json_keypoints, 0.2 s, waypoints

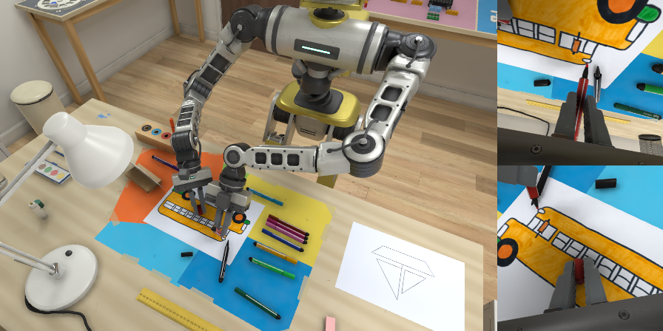R 470 -182 17, 44 42 -79, 69 -73 0, 12. L 523 -76 66, 60 3 -80, -4 100 0, 11. Base. Camera 840 168 777, -59 -29 -75, -44 90 -1
{"right": {"points": [416.5, -231.6, 112.5, 458.9, -170.3, 17.1, 480.6, -193.2, 17.2]}, "left": {"points": [450.5, -78.8, 162.0, 522.0, -60.0, 66.2, 523.3, -91.1, 66.1]}, "base": [0.0, 0.0, 0.000]}

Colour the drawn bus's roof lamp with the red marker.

{"right": {"points": [415.9, -231.5, 105.6, 461.8, -174.0, 10.3, 475.5, -188.6, 10.2]}, "left": {"points": [451.4, -77.3, 157.0, 521.7, -64.6, 60.1, 522.6, -84.7, 60.2]}, "base": [0.3, -0.1, 0.000]}
